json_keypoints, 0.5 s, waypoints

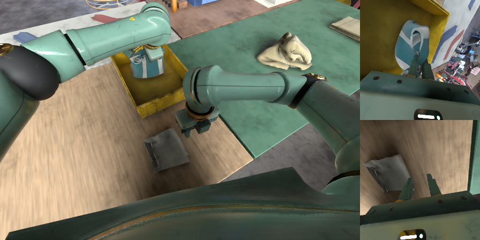R 338 -95 872, -1 3 -100, 22 -98 -4, 35. L 682 13 947, 64 20 -74, 71 22 67, 10. Base. Camera 159 -14 1289, 48 -10 -87, -20 -98 0
{"right": {"points": [339.5, -99.3, 991.5, 331.9, -68.3, 872.6, 343.9, -122.3, 870.6]}, "left": {"points": [605.8, -11.6, 1035.8, 693.1, 16.2, 956.8, 671.6, 9.4, 936.5]}, "base": [0.0, 0.0, 0.000]}

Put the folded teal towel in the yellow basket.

{"right": {"points": [339.3, -99.0, 991.6, 331.7, -68.1, 872.7, 343.8, -122.1, 870.7]}, "left": {"points": [574.4, -21.5, 974.0, 623.0, -5.9, 864.6, 598.4, -13.7, 855.9]}}
